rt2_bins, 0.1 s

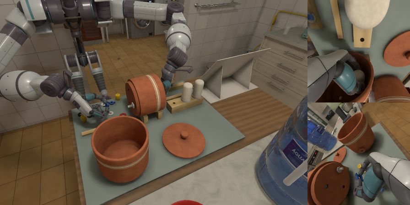R 714 29 102, -10 91 -40, 89 -10 -45, 8, tips 24 37 132, 27 75 135, 9 56 79. L 776 249 121, 49 -86 -17, 30 -2 95, 42, tips 22 -27 153, 30 -88 154, 6 -89 154. Base. Camera 1372 -52 656, -68 35 -64, 44 90 2

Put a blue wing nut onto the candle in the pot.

0 133 132 128 141 132 123 255 128 128 128 128 128 128 128 128 128 128 128 128 128 128 128 198 128 128 128 128 128 128 128 128 128 128 128 128
